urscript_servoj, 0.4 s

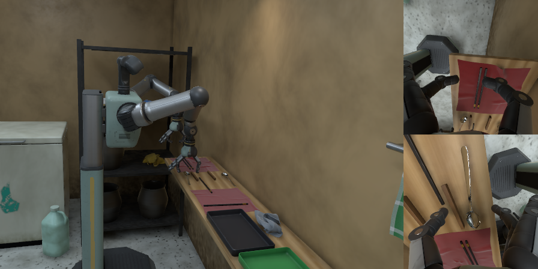R joints 117 29 -124 128 -60 7 15, 400 -130 48, -1 0 -100, -98 18 1, 84, tips 0 -54 145, 23 103 129, 0 48 147, -23 103 129. L joints 125 53 -122 130 -74 13 -16, 412 255 105, 0 -1 -100, 100 1 0, 39, tips 0 29 129, 23 -102 129, 0 -28 130, -23 -102 130. Torso joints 708. Base. Camera -91 -1903 691, 29 93 -23, 96 -29 6
servoj([2.0433, 0.4975, -2.1617, 2.2338, -1.0442, 0.1293, 0.2536]) # right
rq_move(85) # right
set_thumb([0.000, -0.054, 0.145]) # right
set_index([0.023, 0.103, 0.129]) # right
set_middle([0.000, 0.048, 0.147]) # right
set_ring([-0.023, 0.103, 0.129]) # right
servoj([2.1751, 0.9203, -2.1380, 2.2726, -1.2849, 0.2226, -0.2734]) # left
rq_move(175) # left
set_thumb([0.000, 0.029, 0.129]) # left
set_index([0.023, -0.102, 0.129]) # left
set_middle([0.000, -0.028, 0.130]) # left
set_ring([-0.023, -0.102, 0.130]) # left
set_torso([0.708])
set_base([0.000, 0.000, 0.0000])

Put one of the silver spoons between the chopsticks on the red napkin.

servoj([2.0355, 0.4910, -2.1635, 2.2202, -1.0430, 0.1371, 0.2384]) # right
rq_move(130) # right
set_thumb([0.000, -0.040, 0.137]) # right
set_middle([0.000, 0.038, 0.139]) # right
set_ring([-0.023, 0.103, 0.130]) # right
rq_move(174) # left
set_thumb([0.000, 0.030, 0.129]) # left
set_index([0.023, -0.102, 0.130]) # left
